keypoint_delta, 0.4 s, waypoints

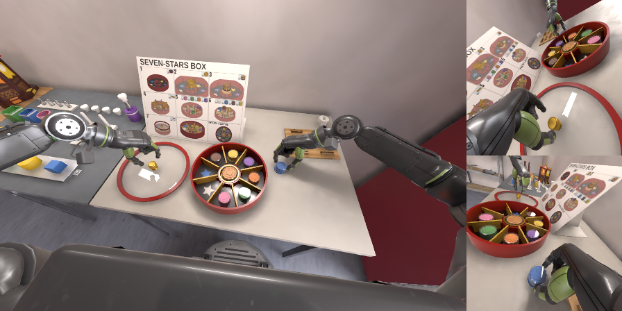R 183 475 319, -21 94 -27, -80 -1 60, 21, tips 15 22 125, 15 73 125, 6 44 69, -10 40 61, -21 40 56. L -293 443 315, 2 100 0, -84 1 -54, 26, tips 15 -18 125, 15 -75 126, 6 -43 74, -10 -40 66, -21 -39 59. Base. Camera 506, 0 80 60, 100 0 0

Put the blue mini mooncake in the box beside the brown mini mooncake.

R489463499488500510511500493t500506499i501494499m500500500r500500500l500500500 L500500500504500502496500498t500500500i500500500m500500500r500500499l500500500 B500500500
